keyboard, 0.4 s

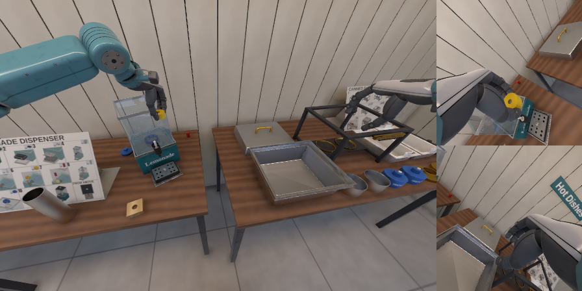R 389 201 356, -4 95 30, -15 -31 94, 47, tips 15 16 125, 21 78 126, 4 78 125. L -201 236 451, 0 100 1, -8 1 -100, 32, tips 15 -22 124, 21 -69 125, 4 -70 125. Base. Head 6 40. Camera 604, 0 65 76, 100 0 0

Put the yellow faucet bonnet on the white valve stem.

L> d1 f65 w20 e6 x15
